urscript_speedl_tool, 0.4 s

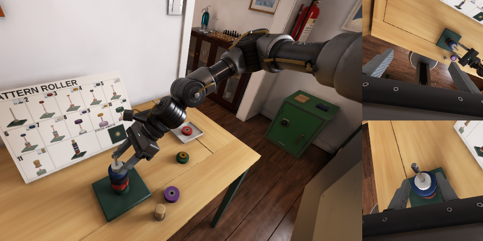R -134 432 324, -64 67 -37, -50 0 87, 51. L -325 70 182, 0 100 0, 64 0 77, 110. Camera 582, 7 62 78, 99 -11 0

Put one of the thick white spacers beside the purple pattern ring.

speedl(in_tool([0.005, 0.001, 0.013, 0.01, 0.00, 0.00]), a=5) # right
rq_move(229) # right
speedl(in_tool([0.000, 0.000, 0.000, 0.00, 0.00, 0.00]), a=5) # left
rq_move(0) # left
